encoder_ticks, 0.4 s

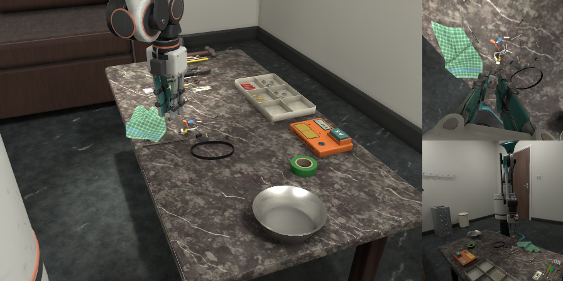R joints 47 73 161 0 90 3, 459 -454 519, 0 0 -100, -76 -65 0, 22. Torso joints 6. Camera -438 -238 1000, 79 -29 -54, -35 -94 -1
2579,2876,3882,2046,3068,2077,22,6

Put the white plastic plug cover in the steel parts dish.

2591,2874,3887,2049,3070,2064,16,6
